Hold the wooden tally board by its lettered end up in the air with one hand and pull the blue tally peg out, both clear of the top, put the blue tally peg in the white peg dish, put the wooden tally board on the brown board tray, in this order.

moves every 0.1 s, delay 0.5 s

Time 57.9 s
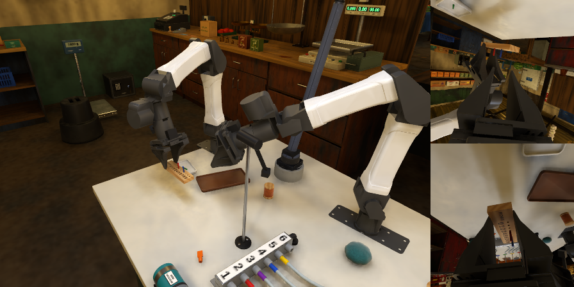C528 R464624443528591469575499566034 L495606429413541528471504404026

L490487506
R500498497499498498500
hold
L492497505501503503500
L491502506504503502500
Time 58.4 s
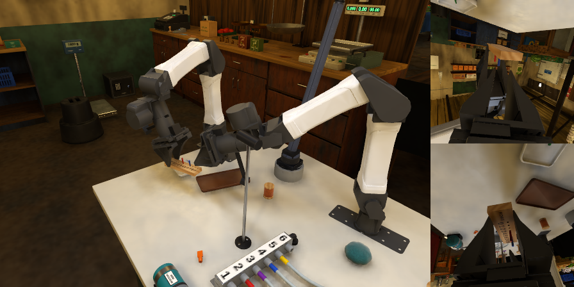C528 R466622445537589475559499581034 L485609435413530540458498409022

L488506509507504503500
L484508513510505504500
L482507515511505505500
L481504514510505505500
L483500512508504505500
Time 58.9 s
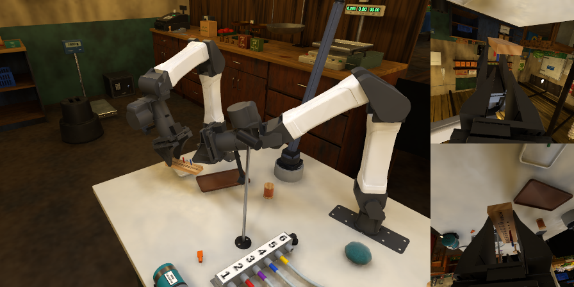C528 R466622446538589475556499583034 L484607436413527541457498410022

L485496509
hold
L489489505
L490488504
hold
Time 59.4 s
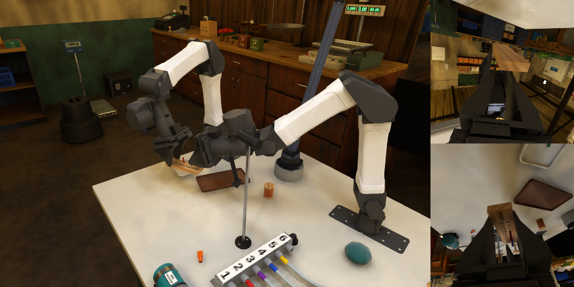C528 R466622446538589475556499583034 L480611439414524546453503412022

L492491503503501503478
L492492503
hold
hold
hold
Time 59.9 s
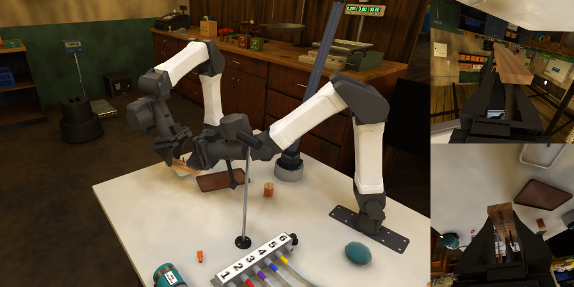C528 R466622446538589475556499583034 L479613441415521548452505412022

R498500497500500499500 L493481503503498507500
R497503498501499500500 L495463502504493512500
R496506500502499500500 L494448502505488517500
R496509501504499501500 L493436501507483521500
R496511502 L493431501507481522500
R496511502 L492431500508481521500
R495512502 L491430500508481520500
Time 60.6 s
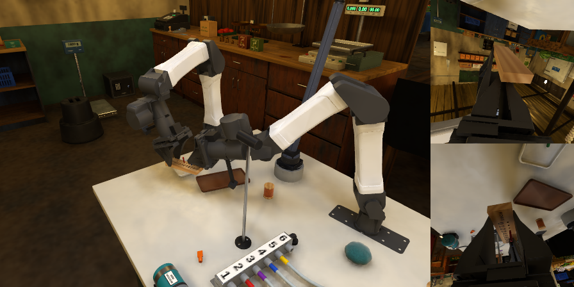C528 R466622446538589476556498583034 L479612441415520548452505412004

R495513502504500502500 L488429500509481520500
L487432501509481519500
R495514502 L485438503509481518500
L484441504509484517500
L483441504
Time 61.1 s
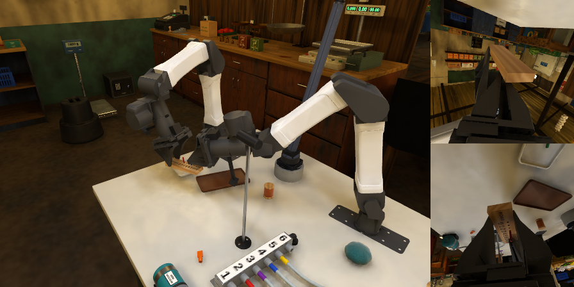C528 R466622446538589476556498583034 L478612441409520535465503406004

R494515503
hold
hold
L492450503506501516500
R497511502 L501452499503507517500
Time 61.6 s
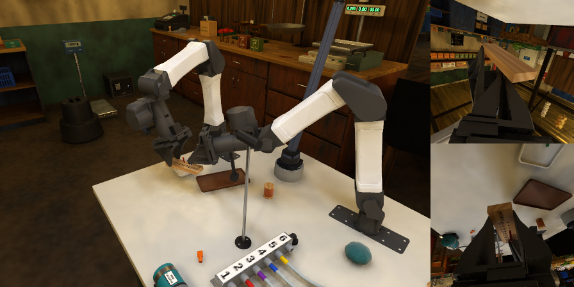C528 R466622446539589476556498583034 L478611441404520517483502401004

R498512503503500501500 L504450497501512518500
R498513503 L505448497500516518500
R499513504 L505457497498517516500
R499513504504499500500 L503466500497518513500
R500513506 L500471504497519512500
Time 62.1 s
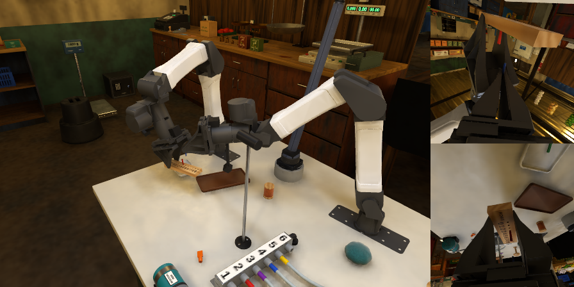C528 R465624446537590477556497583034 L475602441401510512488505401004

R501513507 L497474505497519511500
R501513507 L495477506497519510500
R501514507 L495480506496519509500
L494480506497517509500
R500512505504499500500
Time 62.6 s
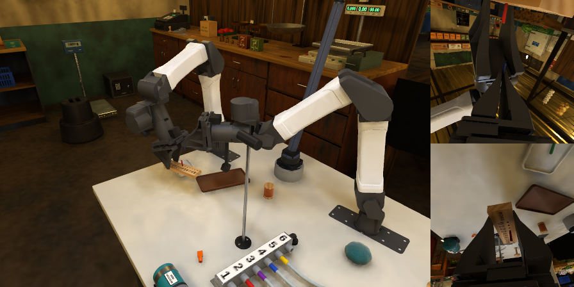C528 R465625446536590477556498583034 L475596440403502525475503403004

hold
L493477505499505508500
L493477505
hold
hold
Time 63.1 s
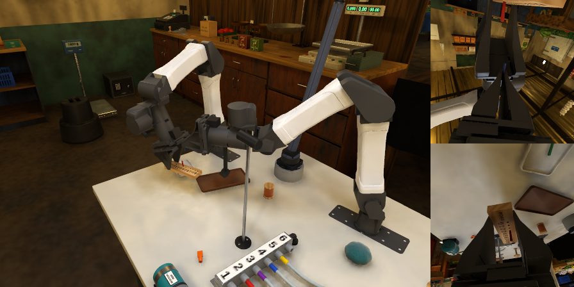C528 R465626446537590478556497583034 L475597440410503543457500410004

R493508506 L498481504499503505500
R483504508503499500500 L506488502497502500500
R468500507501498501500 L507499506495501494500
R452495502497497502500 L503512512492500487500
R441487490492496504500 L499521519489500482500
R441483480489494505500 L495527526487500479500
R450484476489493504500 L492536530486500476500
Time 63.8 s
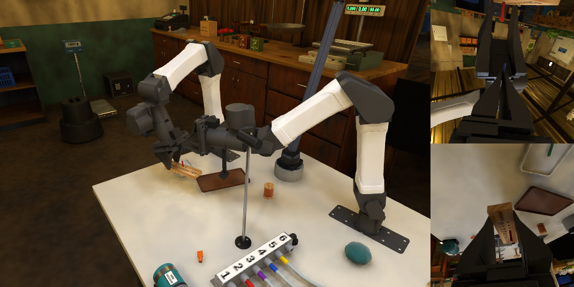C528 R465626447537590478556497583034 L475597440412503547453499412004

R464487478491493503500 L491552530484500471500
R480491484 L493565529482499467500
R492495491 L494568530482499466500
R499497496498497497500 L497566530482499466500
L499565529483499466500
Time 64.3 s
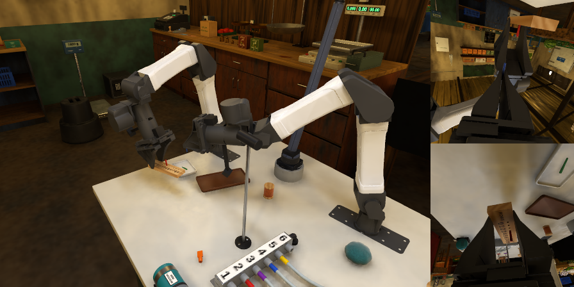C528 R449624446534590474557503582034 L476599445414515548451499413004

R501500499 L500566526484499468500
L503567522485498469500
L506566515487498474500
L508561509
L510550502
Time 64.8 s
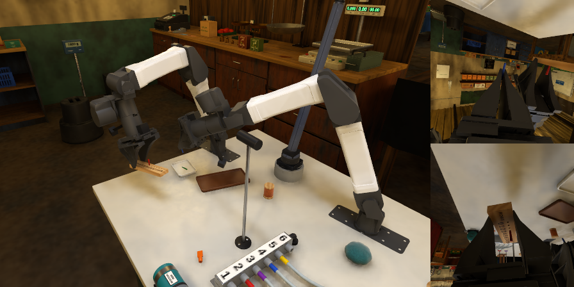C528 R439621441530590469552512585034 L469611459422543546449500414004

hold
hold
hold
L499506502
L498509507501499500500
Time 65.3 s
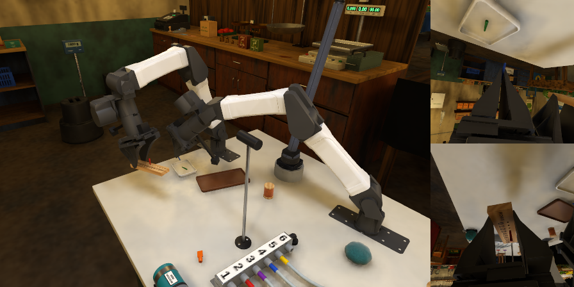C528 R440620441531590469552511585034 L465627470437566540448501415004

L498515513502500500500
L502524517503501499500
L505533520503502497500
L507536518503502496500
L508538513502502495511
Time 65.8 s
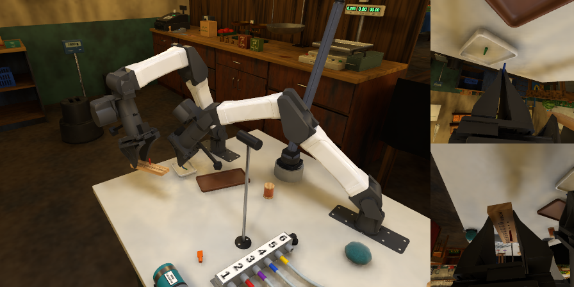C528 R440620441531590469551511585034 L467634470441572537449502414004

hold
hold
hold
hold
L504518505
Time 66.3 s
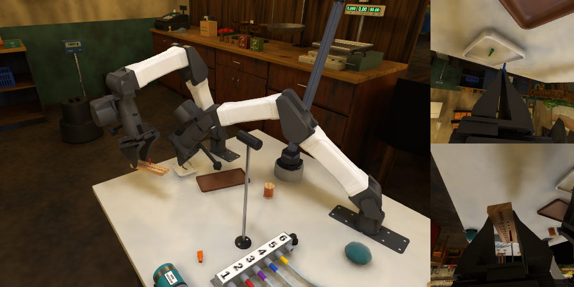C528 R440620441531590469551511585034 L467636473441571539448503415004

hold
hold
hold
L502496506502500499500
L503477506503501500500
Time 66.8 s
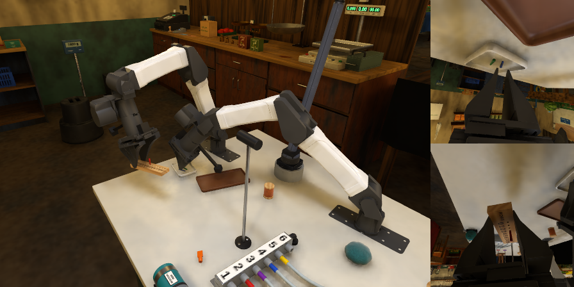C528 R440620441531590469552511585034 L468639474442572539447504415015

L510467502
L518458497
L527445491503500502500
R500500497499499499500 L535435483505500505500
R506499497499496502500 L546434476505500506500
R515498498499492506500 L553441471506500507500
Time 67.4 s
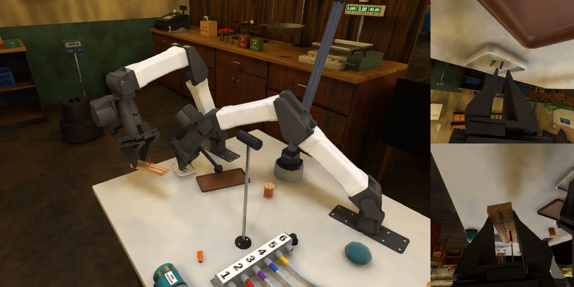C528 R440620441531590469552511585034 L468640474442572539447504415015

R531500500500486509500 L557452470506500507500
R548502504502481511500 L558461469506501507500
R558500504502477512500 L558468467506501507500
R560501504502475513500 L557472467506501507500
R556505506502475511500 L558476467505502506500
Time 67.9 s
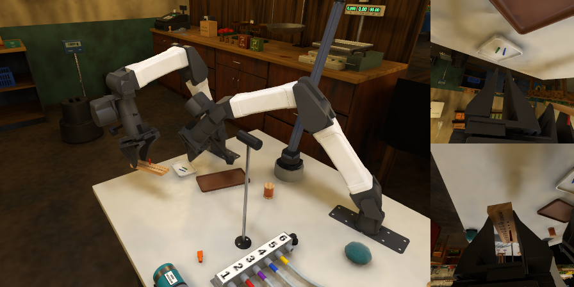C528 R440620441531590469551512585034 L479626468442571540447505415015

R553510509502476510500 L559481467
R552511511502476509500 L561484468
R551511512502476508500 L561488469503503503500
R552512512502476507500 L555491472
R551514513501476506500 L547495476502502500500
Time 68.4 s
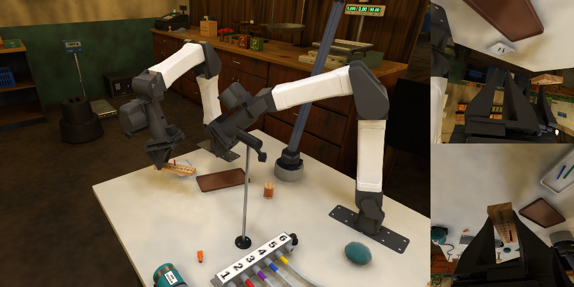C528 R458623441532593479532510594034 L500616456440568542447506415015

R547516515501477504500 L534502484
R540516516500479503500 L524507491
R528515512499484502500
R516513507498488502500
R507509502
